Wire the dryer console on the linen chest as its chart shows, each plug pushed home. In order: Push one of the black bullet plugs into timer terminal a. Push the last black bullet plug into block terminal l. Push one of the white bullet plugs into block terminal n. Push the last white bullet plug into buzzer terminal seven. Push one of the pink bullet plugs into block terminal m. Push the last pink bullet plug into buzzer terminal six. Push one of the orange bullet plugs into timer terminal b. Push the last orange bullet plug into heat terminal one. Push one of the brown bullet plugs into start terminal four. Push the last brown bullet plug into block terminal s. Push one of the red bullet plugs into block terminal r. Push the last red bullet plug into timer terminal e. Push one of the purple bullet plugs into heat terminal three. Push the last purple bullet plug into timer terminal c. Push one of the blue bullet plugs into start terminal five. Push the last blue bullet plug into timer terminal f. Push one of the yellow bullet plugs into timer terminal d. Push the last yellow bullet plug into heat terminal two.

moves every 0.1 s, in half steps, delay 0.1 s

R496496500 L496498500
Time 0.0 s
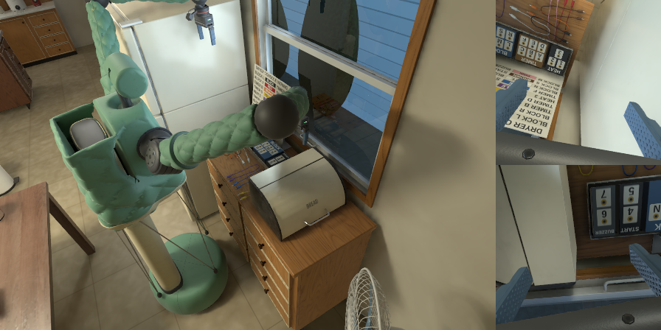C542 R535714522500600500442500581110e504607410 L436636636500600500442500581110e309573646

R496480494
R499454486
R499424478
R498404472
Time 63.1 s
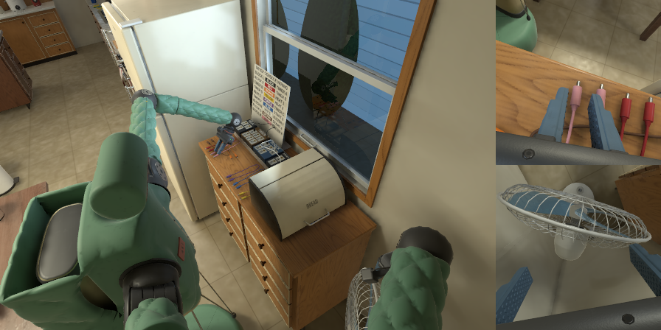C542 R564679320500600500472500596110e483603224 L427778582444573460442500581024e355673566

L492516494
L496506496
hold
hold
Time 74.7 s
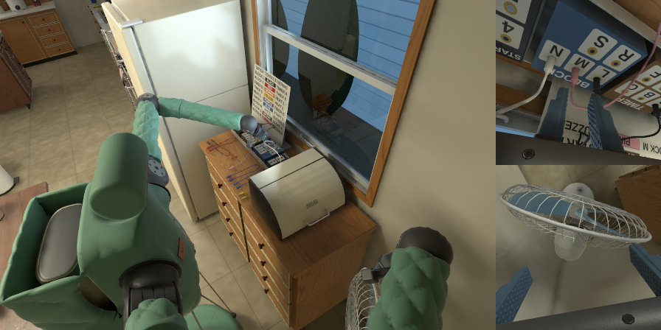C542 R564679320500600500472500596110e484603224 L500751570534585539428498569024e358679567

L447464481472504530500
L439478480472504532500
L435492478472504532500
L435502478472506532500
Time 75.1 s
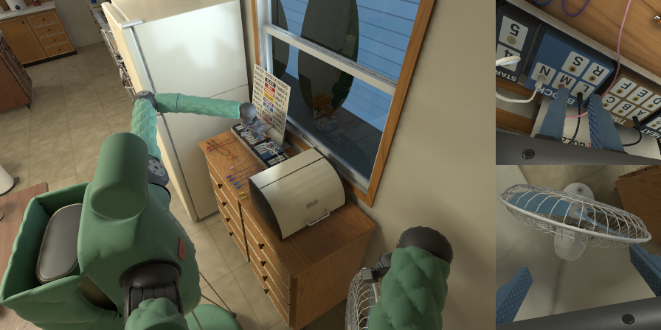C542 R564679320500600500472500596110e483603224 L489745566515597520430496572024e356675566

L437512478472504530500
L439518480472504530500
L441522480472504530500
L441526480472504532500
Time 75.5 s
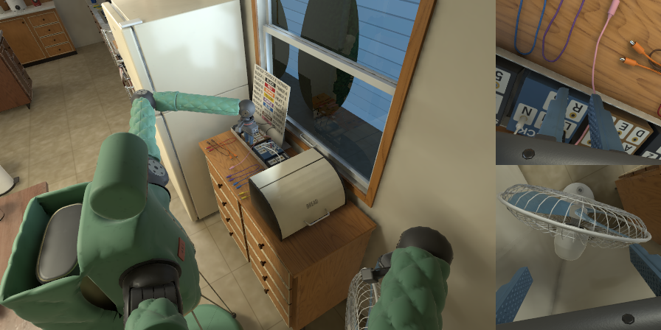C542 R564679320500600500472500596110e484603224 L477748562495600501434496575024e354674566

L443528480472504532500
L443530480472504532500
L445532481472504530500
L449536481472504530500
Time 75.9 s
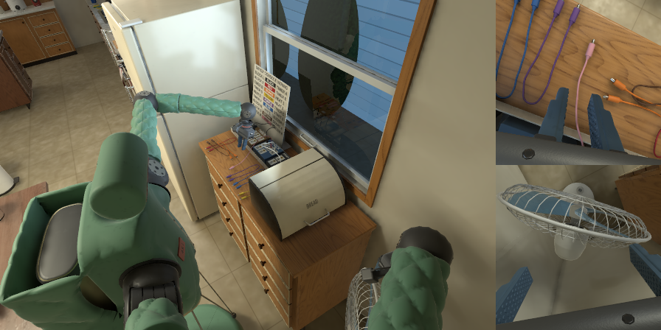C542 R564679320500600500472500596110e484603224 L465754559473595482437497577024e356676566

L453538483474504530500
L457542483474504530500
L465548484474504530500
L473548486476504529500e544560505
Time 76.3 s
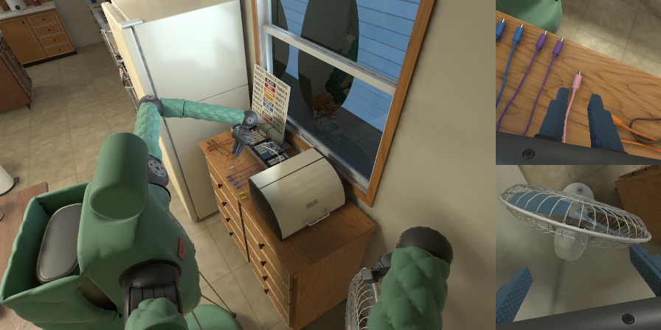C542 R564679320500600500472500596110e484603224 L457762556455583468439498579024e359682567

L483546491483504521500
L490534493491502509500
L492520494
L496504496500500500500
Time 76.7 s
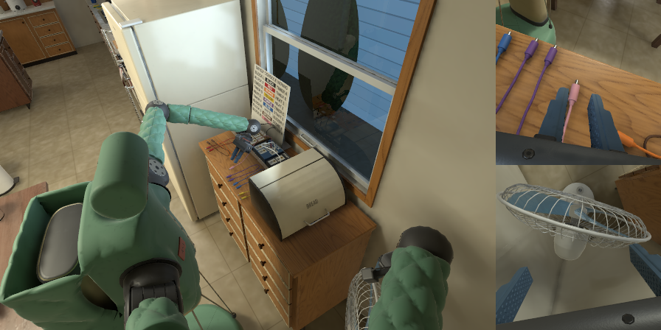C542 R564679320500600500472500596110e484603224 L453773554443571458441500581024e365691568

L498496498
hold
L498500496
L495510492502504498500
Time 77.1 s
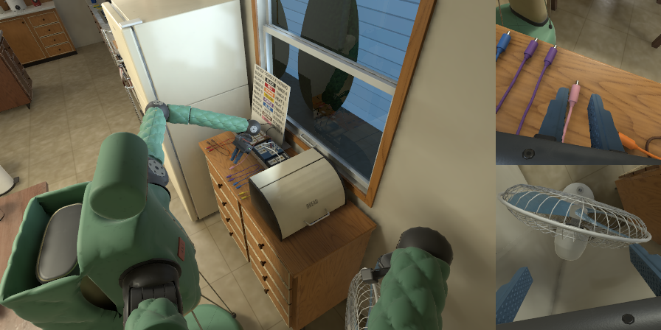C542 R564679320500600500472500596110e483603224 L453773554443571458441500581024e365691568

L491522487504508494500
L487528485504510494500
L487530487502508494500
L489524489
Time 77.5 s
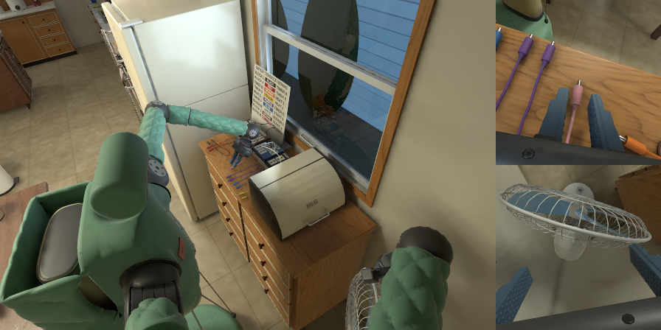C542 R564679320500600500472500596110e483603224 L452777553443573462445500583024e365691567

L492516494
L496506496502500500500
L498500498
hold
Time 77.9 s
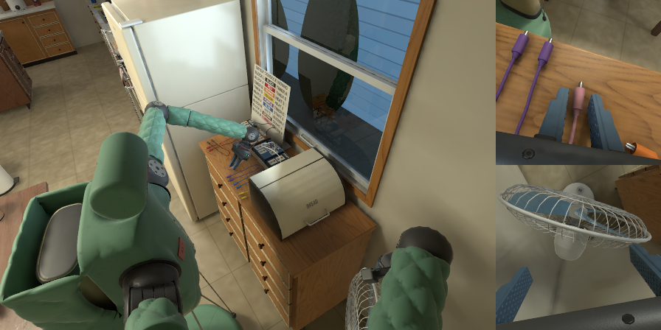C542 R564679320500600500472500596110e484603224 L450781551443574464446500584023e364691567

L498498498500500500476
hold
hold
hold
